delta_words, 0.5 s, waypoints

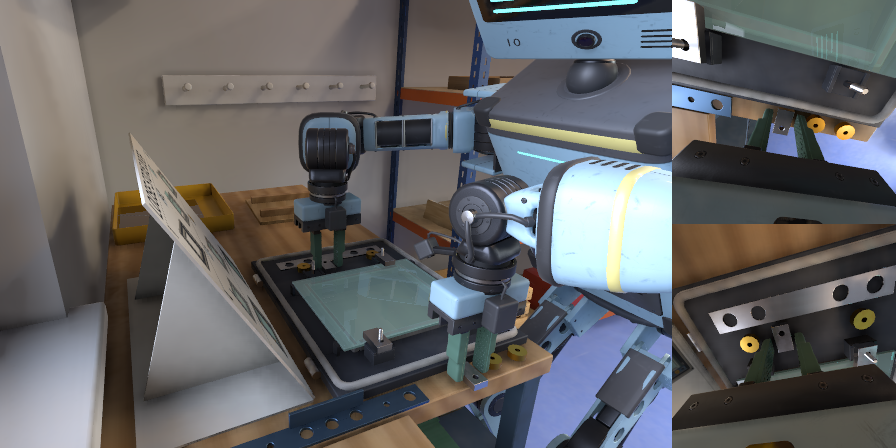R -11 339 713, 1 100 0, 91 -1 42, 31. L 173 354 442, 0 100 -1, 91 1 42, 31. Base. Camera 372, 0 35 94, 100 -1 0

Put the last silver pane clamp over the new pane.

R down 2 close 31 L down 2 tipaway 0 close 28 B500500500
